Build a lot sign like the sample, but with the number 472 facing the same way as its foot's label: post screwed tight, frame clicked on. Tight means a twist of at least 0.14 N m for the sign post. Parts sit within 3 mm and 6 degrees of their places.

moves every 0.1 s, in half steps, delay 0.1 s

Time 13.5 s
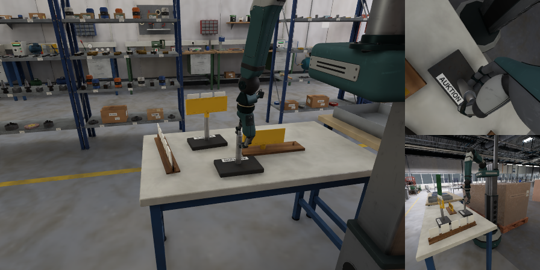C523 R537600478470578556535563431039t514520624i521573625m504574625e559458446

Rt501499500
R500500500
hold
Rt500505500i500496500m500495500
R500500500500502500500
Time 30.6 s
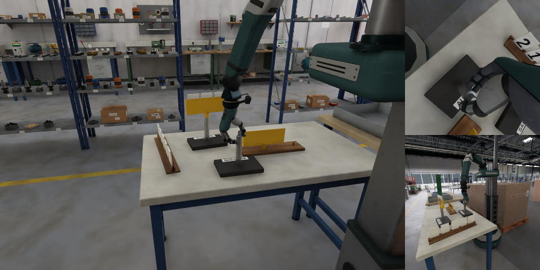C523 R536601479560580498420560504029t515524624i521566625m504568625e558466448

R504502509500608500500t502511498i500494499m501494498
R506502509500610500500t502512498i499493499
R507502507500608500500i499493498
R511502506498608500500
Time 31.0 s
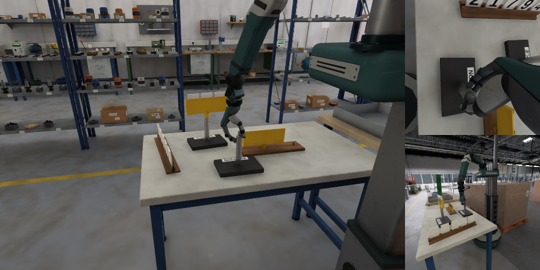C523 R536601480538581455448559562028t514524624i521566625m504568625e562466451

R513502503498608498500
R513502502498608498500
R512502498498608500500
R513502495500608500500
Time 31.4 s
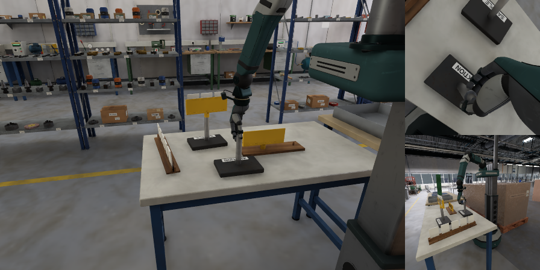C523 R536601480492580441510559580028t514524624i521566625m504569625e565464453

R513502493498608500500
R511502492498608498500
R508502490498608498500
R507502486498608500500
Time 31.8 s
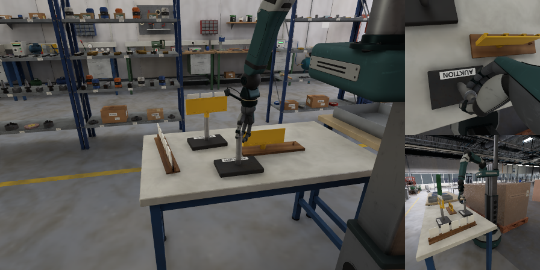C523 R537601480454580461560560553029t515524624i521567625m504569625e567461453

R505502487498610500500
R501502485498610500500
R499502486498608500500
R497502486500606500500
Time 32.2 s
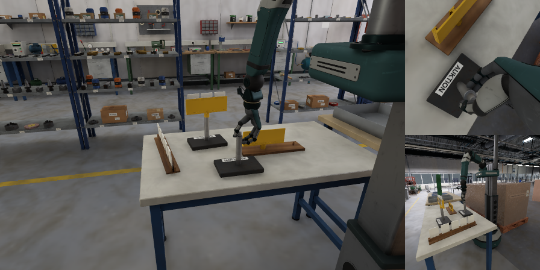C523 R538601479440580507579560491029t516524624i521567625m504569625e564459451

R496502489500594500500
R494502491500578500500
R495502495500546500500
hold
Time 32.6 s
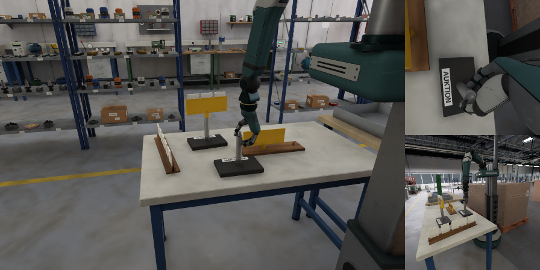C523 R538601479453580537562560450028t516524624i521566625m504568625e561459448

hold
hold
R500500500500500500500
hold
hold
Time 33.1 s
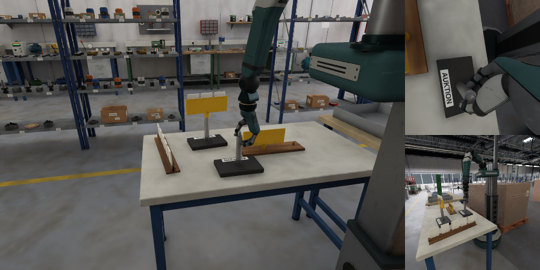C523 R538601479454581538562559448028t516524624i521566625m504568625e561459448

hold
R500502500502496502500t501507499i500496499m500496499
R498502500502490502500t500501500i500499500m500499500
R500502502502470502500t500498500i500502500m500502500
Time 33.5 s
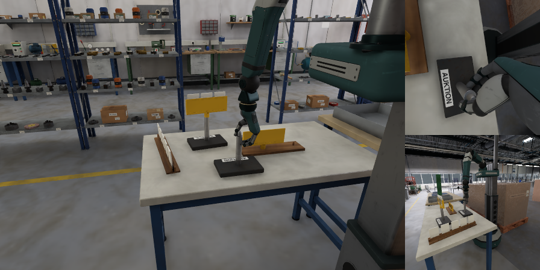C523 R538601479451580535565560453029t516523624i521567625m504568625e561459448

R501502506502446502500t499497500i500503500m500503500
R500502508500420500500
R500500512500400500500m500502500
R498500513500392500500t500501500
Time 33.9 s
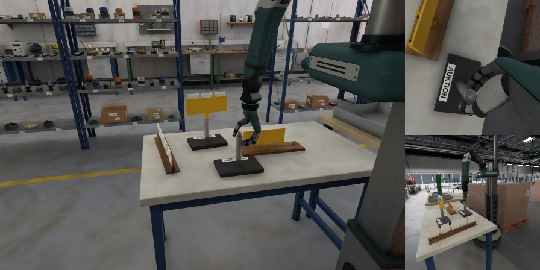C523 R537601479440580499580560502035t515521624i521570625m504571625e564459451

R496500511500392500500t500501500
R493500507500392502500
R493500507502392502500
R491500508500392500500
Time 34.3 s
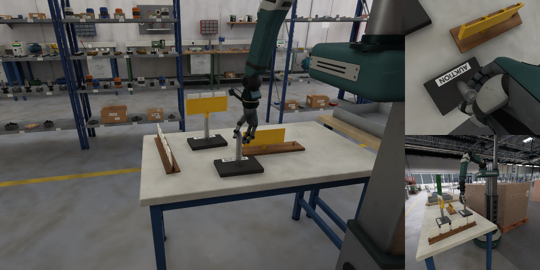C523 R537601480460580455553560560035t516522624i521571625m504572625e566461453

R491500504500392500500i499498500
R488500500500392500500
R487498498500392500500
R489500496500392500500i500498500
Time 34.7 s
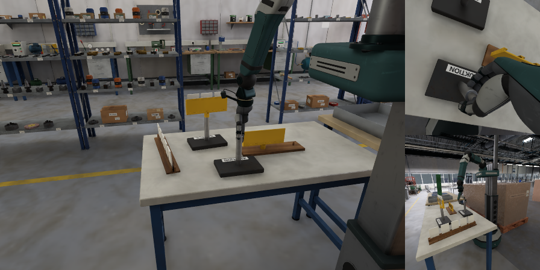C523 R536601480500580440500560580035t516522624i520571625m504572625e565465453

R491500494500392500500i500497499
R492500491500392500500
R494500491500392500500
R496500491500392500500i501499500
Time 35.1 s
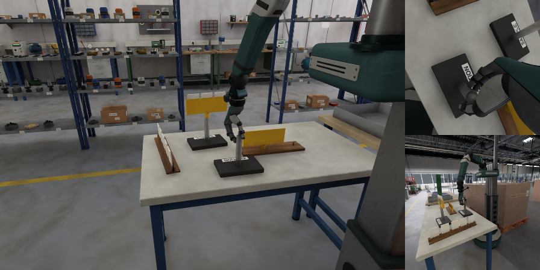C523 R536601479548580464436560548034t516522624i521569624m504572625e561467451

R498500488500392500500
R500500488500392500500
R502500487500392500500
R504500491500394500500i500501500
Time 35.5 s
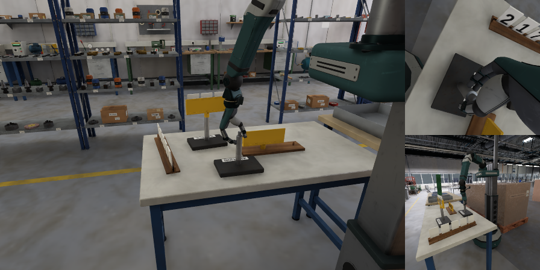C523 R536601478560580505420560493033t516522624i522568625m504572625e558466447

R506500491500392500500i500502500m500501500
R507498493500392500500i500503500
R509498494500392500500
R511500496500392500500
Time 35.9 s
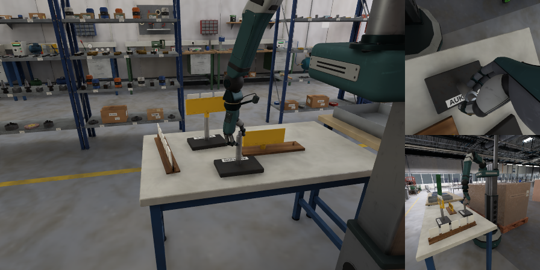C523 R537601478532580551457560433035t516522624i522571625m504573625e556463445

R510500498500392500500
R510500500500390500500
R513500502500392500500
R511500502500406500500
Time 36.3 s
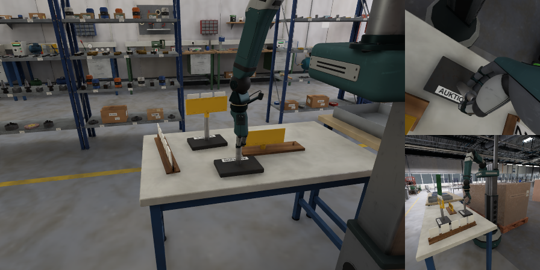C523 R537601478490580560513561421035t516522624i522571625m504573625e557460446

R507500503500424500500
R502500502500454500500
Rt499500500
R500500500
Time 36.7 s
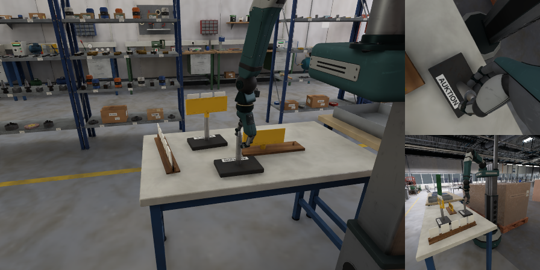C523 R537601478469579552541561432036t515521624i522571625m504573625e559459447

hold
Rt500505500i500497501m500495500
R500500500500502500500
R500500500500508500500t500501500i500497501m500495500
R498500498500530500500t500501500i499499500m500499500
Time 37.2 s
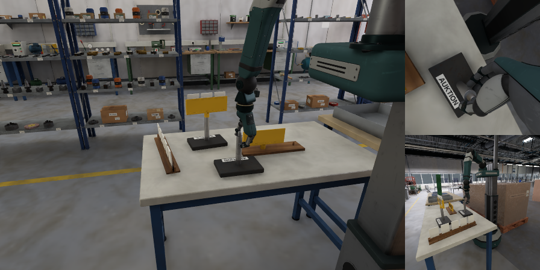C523 R537601478470580553539561430032t515523625i522570626m504569626e559459446

R495500497500554500500t501506499i499497499m500498499
R491500498500580500500t502513497i499494498m500497498
R491500498500600500500t502516497i500492498m500496499
R489500498500608500500t501510498i500495499m500497499
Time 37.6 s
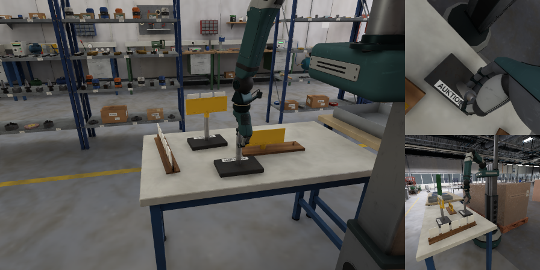C523 R537601478498580560503560420030t515524624i521568625m504569625e557461445

R490500500500610500500t501510498m501496499
R490502502500608500500t502511498i499495499m501495499
R491502506500608500500t502512497i499494498
R493500507502610502500t503513497
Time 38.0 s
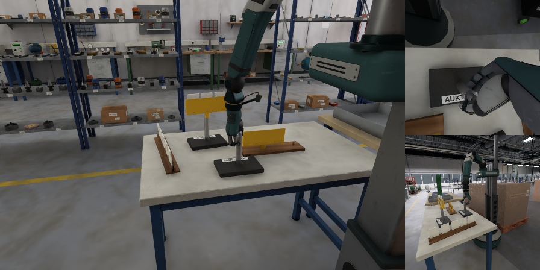C523 R536601478543580542444560443029t514524624i521567625m504569625e556464446

R495502507502610502500m500495498
R498500509500608500500i500494499
R500500508500608500500
R502502510500608500500
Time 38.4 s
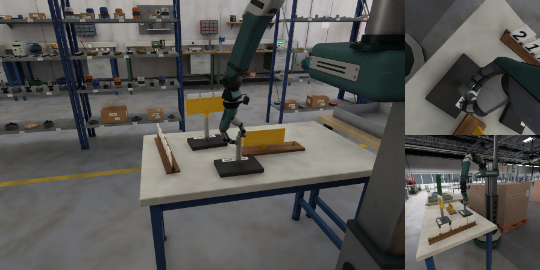C523 R536601479559580491421560512029t514525624i521567625m503569625e559467449

R504500509500608500500
R507500507500608500500
R509502506500608500500
R509502504498608500500
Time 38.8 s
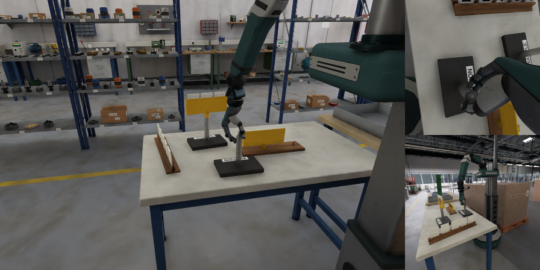C523 R536601479538580454448559562029t514525624i521567625m503570625e563466452

R511502502498608500500
R512502500498608500500
R512502498498608498500
R511502496498610498500
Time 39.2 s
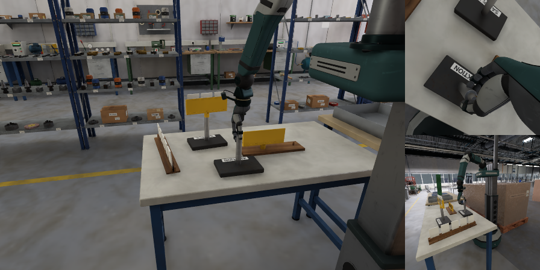C523 R537601480486580442518560578029t514525624i521568625m503570625e566464453

R511502494498610500500
R510502490498608500500
R508502488498608498500
R506502489498608498500
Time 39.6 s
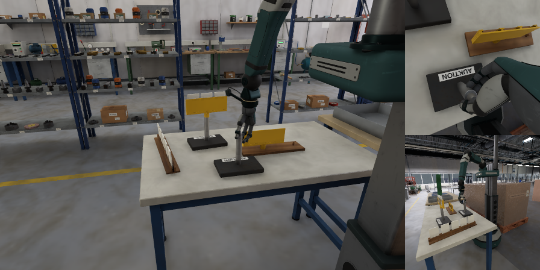C523 R537601480450580466565560547029t515525624i522568625m504570625e566460453

R503502487498608500500
R501502485500608500500
R499502486500606500500
R498502488500596500500
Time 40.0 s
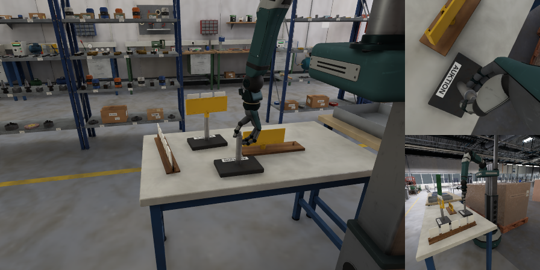C523 R538601479441580513578560484029t516525624i522568625m504569625e563459450

R496502491500578500500
R497502495500544500500
R500500498500516500500
hold
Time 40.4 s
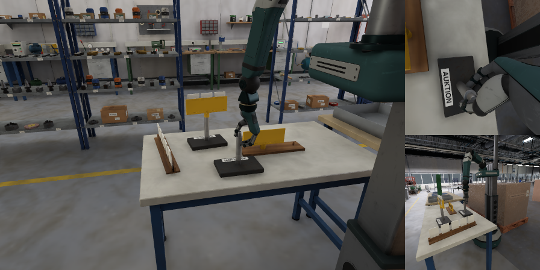C523 R538601479454580538562560449028t516525624i522568625m504569625e561459448

Rt500510498i499495499m501496499
Rt500506499i499497499m501497499
R500502500502498502500t500502500i500499500m500499500
R500502500502492502500t500499500i500501500m500501500
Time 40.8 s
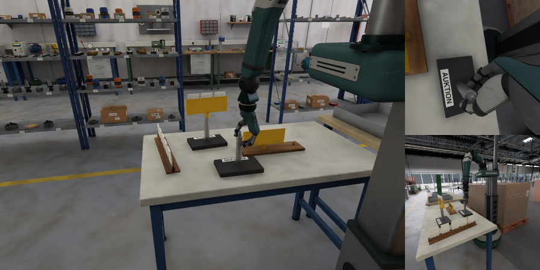C523 R538601479453580537562560450030t516524624i522568625m504569625e561459448

R500500502500470502500t500498500i500503500m500503500
R501500506500444500500m500503500
R502500510500418500500
R502500512500398502500
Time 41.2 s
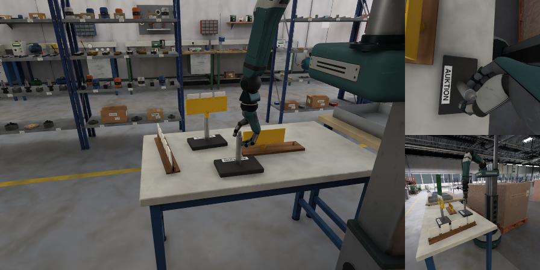C523 R537601479441580511579560486034t516522624i521571625m504571625e563459450

R498500513500390502500
R496500511500390500500
R494500509500392500500
R491500508500392500500i500499500
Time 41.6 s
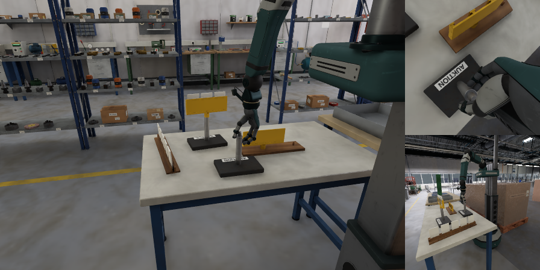C523 R537602480449580468568560542034t516522624i521571625m504572625e566461453

R491500506500390502500
R491500504500390502500
R488498502500390500500
R487498498500390500500
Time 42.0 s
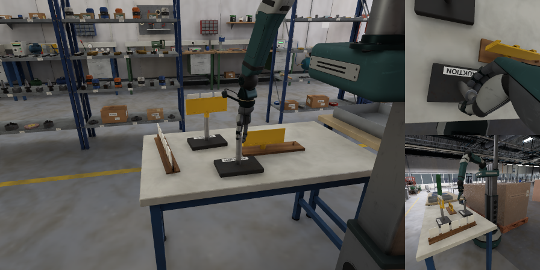C523 R536601480495580440506560579034t516522624i521571625m504572625e565464453

R489500496500390500500i501499500
R491500496500390500500m500499500
R493500493500392502500
R494500491500392500500
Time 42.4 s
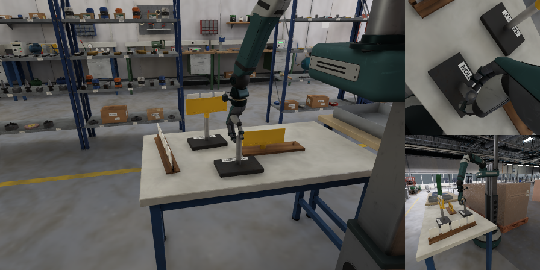C523 R536601479537580452451560563034t516522624i522570625m504572625e562467451

R496500489500392500500i499501500
R498500488500394500500
R500500490500404500500
R500500492500420500500
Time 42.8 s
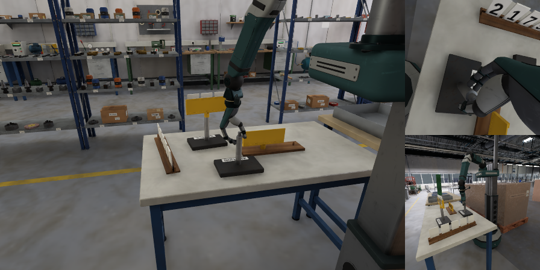C523 R536602478560580497420560504034t516522624i521571625m504571625e558467448

R501500496500456500500i500501500
R500500500500486500500m500501500
Rt499499500
R500500500500500500500
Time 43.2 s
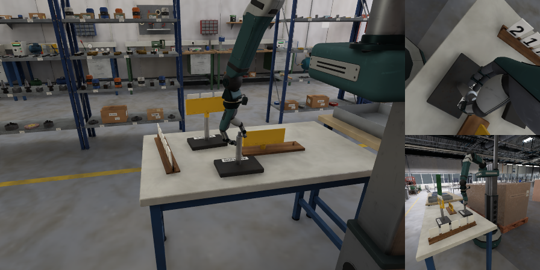C523 R536602478560580505420560494036t515522624i521572625m503572625e558466448

Rt499505500i500496500m501496500
R500500500500502500500t500505500
R500500500500506500500i500496500
R500500500500506500500t500499500i500496500m500501500
R502500500500506500500i500496500
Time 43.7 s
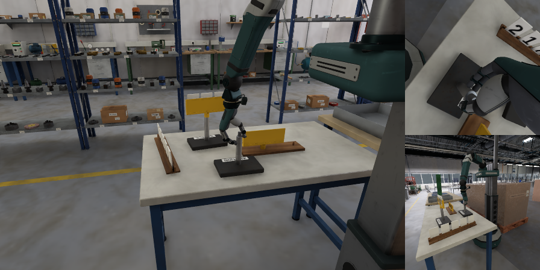C523 R536601478560580503420560496031t515523625i521568625m504570625e558466448

R500500502500514500500t500505499i500498500m500499500
R501500504500526500500t501514497i499494498m500495499
R501500506500546500500t501515497i499493498
R502500508500564500500t501512498
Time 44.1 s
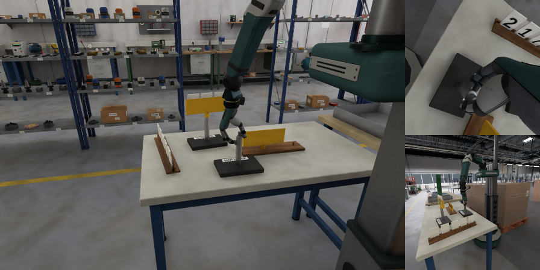C523 R536601478559580491421560513029t515525624i521567625m504571625e559467448

R504500507500574500500t501513497i499492498m500494498
R504500507498580500500t501515496i499490497m500493498
R506500507498580498500t502517495i499489496m500492497
R507500507498580500500t502519494i499487496m501491497
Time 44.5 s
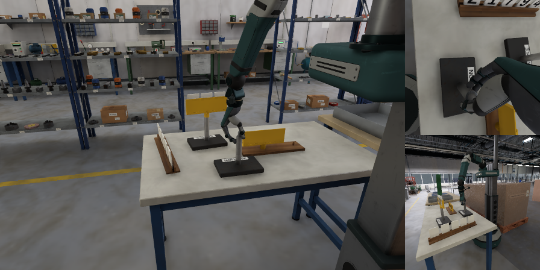C523 R536601479544580459442560555028t515526624i521567625m504571625e561467451

R509500506500582500500t502521494i499485496m501490497
R509500504498582500500
R511500502498582498500
R511500502498580498500i499485495
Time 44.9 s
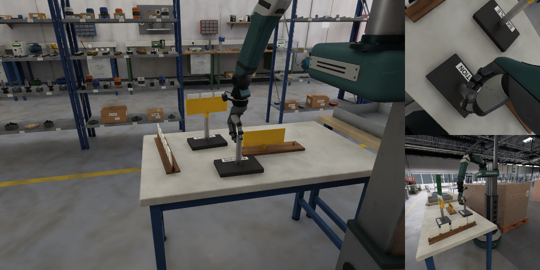C523 R536601480506581441490559580028t515526624i521567625m504571625e564465453

R510502500498580498500
R512500498498582498500
R511500496498580498500
R509500494496576499500
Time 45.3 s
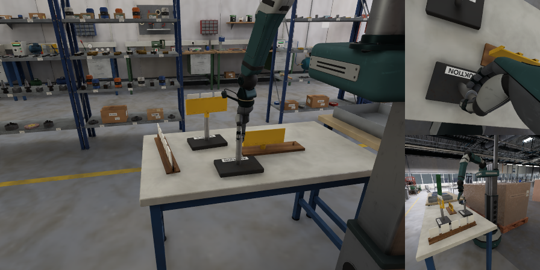C523 R537601480470580448538560571028t516526624i521567625m504571625e566463453

R507500494498564498500
R507500494498548498500
R503500495498526498500t500521494
R501500496
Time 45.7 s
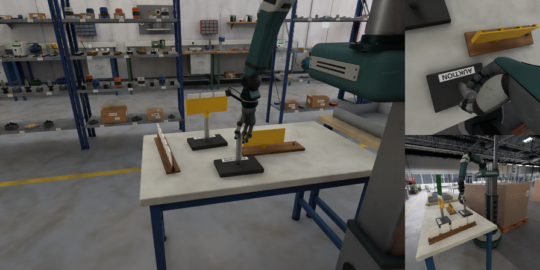C523 R537601480457580459557560556028t516526624i521567625m504571625e566462453

hold
hold
R501500496500510500500
R503500493500524500500
R503500493498536498500
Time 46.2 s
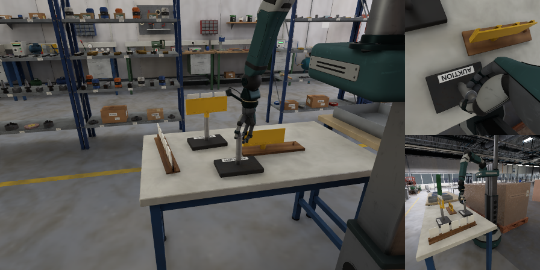C523 R537601480454580462560560552028t516526624i521567625m504571625e566461453

R505500493498540498500
R503500493500526500500
Rt499521494i499486496
hold
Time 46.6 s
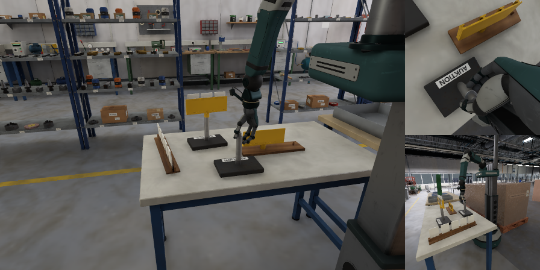C523 R537602480446580473571560537028t516526624i521567625m504571625e566461453

hold
R502500491500530500500
R504500489500556500500
R502500491500540500500
